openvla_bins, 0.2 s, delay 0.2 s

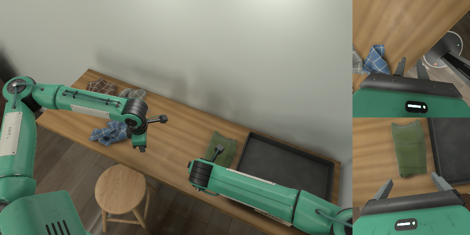R 121 203 904, 21 19 96, 90 34 -26, 108. L -130 108 939, 1 59 80, 7 80 -59, 30. Base. Camera 927, 0 -60 -80

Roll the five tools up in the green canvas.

141 109 144 106 119 135 250 128 128 128 128 128 128 71 128 128 128
